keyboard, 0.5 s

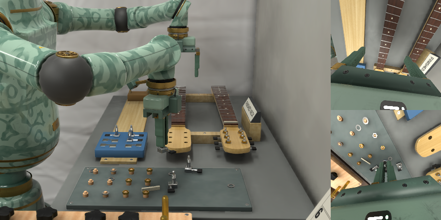R -10 377 992, 0 100 0, 36 0 93, 8. L 41 305 1435, 0 100 -1, 100 0 -3, 110. Base. Camera 469, 0 29 96, 100 1 0

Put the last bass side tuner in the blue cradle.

R> a43 r3 w67 q20 x8
